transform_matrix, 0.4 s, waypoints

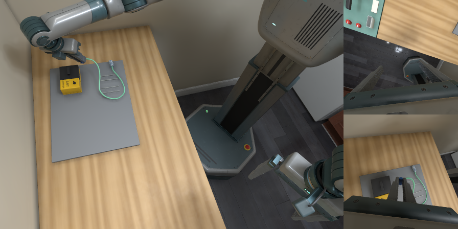R 583 -591 987, -44 -14 -89, -60 78 17, 13. L 521 258 1167, 0 0 -100, 0 -100 0, 128. Base. Camera 820 86 1739, -40 -27 -88, -71 70 11
right matrix: -0.671 -0.601 -0.435 0.583 -0.609 0.781 -0.140 -0.591 0.424 0.171 -0.889 0.987; gripper: 0.013
left matrix: 1.000 0.000 -0.003 0.521 0.000 -1.000 0.000 0.258 -0.003 0.000 -1.000 1.167; gripper: 0.128
base: 0.000 0.000 0.000

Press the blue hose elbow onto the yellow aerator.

right matrix: -0.232 -0.955 -0.186 0.613 -0.660 0.295 -0.691 -0.578 0.714 -0.038 -0.699 1.002; gripper: 0.000
left matrix: 1.000 0.000 -0.002 0.520 0.000 -1.000 -0.002 0.258 -0.002 0.002 -1.000 1.168
